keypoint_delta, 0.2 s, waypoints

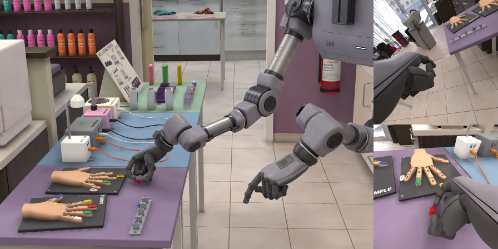R -177 726 1700, -23 86 -46, -79 11 61, 10, tips 15 27 109, 22 61 109, 5 44 65, -12 42 58, -27 39 53. L 197 614 1291, -11 99 7, 98 9 19, 0, tips 27 -83 88, 26 -110 121, 5 -41 64, -11 -37 59, -27 -37 55. Base. Camera 739, -1 30 95, 100 2 0

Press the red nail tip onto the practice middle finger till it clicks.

R497482500500503507515500493t501505498i500496498m500501499r500501499l500500500 L500500500t500500500i500499500m500501500r500500500l500500500 B500500500
